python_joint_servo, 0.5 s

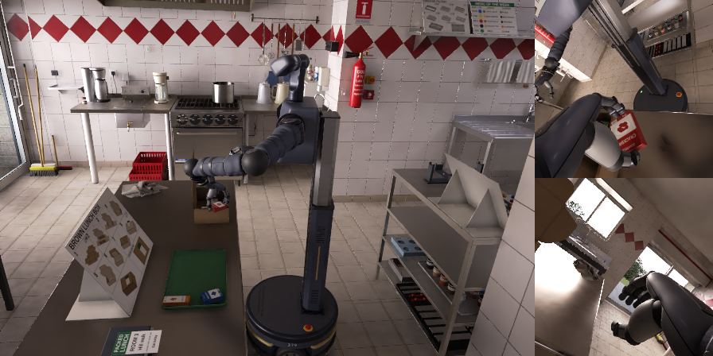R joints -52 32 14 132 -12 -3 43, 365 -304 1002, 66 11 -74, 73 12 67, 35, tips 15 22 124, 21 73 125, 4 72 125, -13 73 122, -28 75 109. L joints 79 70 -97 104 -61 82 74, 368 308 1017, 0 0 -100, 69 72 0, 60, tips 15 -10 124, 24 -85 125, 6 -86 125, -10 -43 56, -22 -41 51. Torso joints 828. Base. Camera 127 1734 1740, 2 -92 -38, -100 -4 3
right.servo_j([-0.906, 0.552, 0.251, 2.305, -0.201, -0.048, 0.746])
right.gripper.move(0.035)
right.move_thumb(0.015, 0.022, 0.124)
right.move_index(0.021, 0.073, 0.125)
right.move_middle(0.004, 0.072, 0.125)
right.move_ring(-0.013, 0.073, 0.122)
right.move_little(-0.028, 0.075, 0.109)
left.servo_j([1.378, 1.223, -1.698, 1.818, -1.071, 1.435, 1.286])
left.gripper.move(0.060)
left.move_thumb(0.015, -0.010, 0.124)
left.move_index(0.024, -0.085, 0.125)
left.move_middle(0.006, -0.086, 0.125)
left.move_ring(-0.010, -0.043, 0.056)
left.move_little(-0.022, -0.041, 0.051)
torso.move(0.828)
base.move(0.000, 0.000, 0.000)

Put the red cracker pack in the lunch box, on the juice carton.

right.gripper.move(0.036)
left.servo_j([1.348, 1.224, -1.684, 1.911, -1.084, 1.158, 1.665])
left.gripper.move(0.045)
left.move_thumb(0.016, -0.022, 0.123)
left.move_index(0.024, -0.079, 0.125)
left.move_middle(0.006, -0.080, 0.124)
left.move_ring(-0.011, -0.043, 0.056)
left.move_little(-0.021, -0.041, 0.052)
